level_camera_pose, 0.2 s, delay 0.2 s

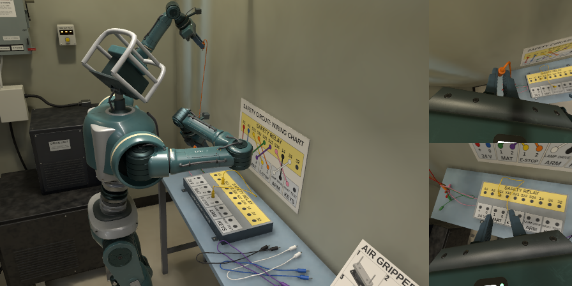R -25 631 1322, 39 81 43, 74 0 -67, 36. L -52 261 1685, 61 74 30, 5 34 -94, 13. Base. Camera 1774, 1 42 91, 100 -3 0
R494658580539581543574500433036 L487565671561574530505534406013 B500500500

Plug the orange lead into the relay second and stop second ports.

L491547673573559533509540409000
